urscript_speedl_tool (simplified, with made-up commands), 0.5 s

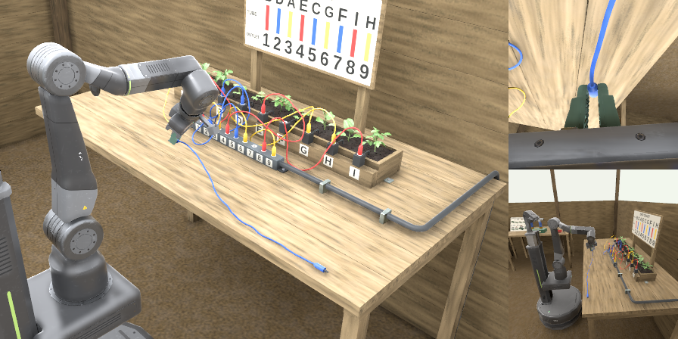R -201 769 1503, -37 84 40, -49 19 -85, 10. Base. Camera 866, 2 50 87, 100 -4 0

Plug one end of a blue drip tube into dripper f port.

speedl(in_tool([0.069, -0.214, -0.168, 0.00, 0.71, -1.03]), a=5)
rq_move(255)
set_base([0.000, 0.000, 0.000])
